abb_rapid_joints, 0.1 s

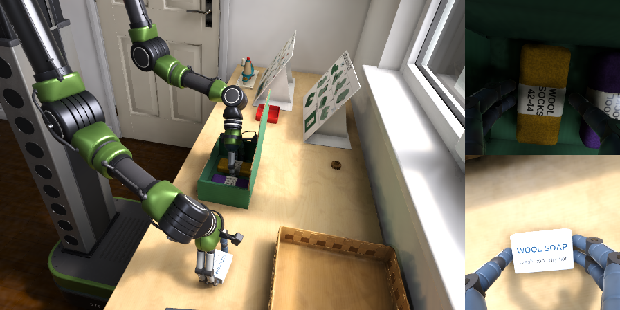R joints 25 14 66 42 -84 63, 554 -350 19, 21 -3 -98, -14 -99 0, 74, tips 0 -45 146, 12 45 147, -12 45 146. L joints -16 8 75 39 -69 92, 523 36 24, 14 0 -99, -1 -100 -1, 70, tips 0 44 145, 12 -43 147, -12 -43 147. Torso joints 680. Base. Camera 650 -796 698, -14 79 -60, 98 21 5
T_ROB_R: MoveAbsJ [24.7,13.9,65.8,41.6,-83.7,62.6], vmax, fine, tool0;
T_ROB_R: g_MoveTo 73.6;
T_ROB_R: Set_thumb [0.0,-45.5,145.8];
T_ROB_R: Set_index [11.5,45.3,146.8];
T_ROB_R: Set_middle [-11.5,45.3,146.1];
T_ROB_L: MoveAbsJ [-15.5,8.1,74.8,39.2,-68.6,91.8], vmax, fine, tool0;
T_ROB_L: g_MoveTo 69.8;
T_ROB_L: Set_thumb [0.0,44.0,145.1];
T_ROB_L: Set_index [11.5,-43.1,146.9];
T_ROB_L: Set_middle [-11.5,-42.8,146.6];
Set_torso [679.8];
Set_base [0.0,0.0,0.0];

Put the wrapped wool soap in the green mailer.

T_ROB_R: MoveAbsJ [24.8,13.9,65.6,41.9,-83.7,62.4], vmax, fine, tool0;
T_ROB_R: g_MoveTo 55.6;
T_ROB_R: Set_thumb [0.0,-32.5,143.8];
T_ROB_R: Set_index [11.5,35.3,145.8];
T_ROB_R: Set_middle [-11.5,35.3,146.1];
T_ROB_L: g_MoveTo 70.3;
T_ROB_L: Set_thumb [0.0,44.3,145.1];
T_ROB_L: Set_index [11.5,-43.4,146.9];
T_ROB_L: Set_middle [-11.5,-43.7,146.6];
Set_base [0.1,0.0,0.0];
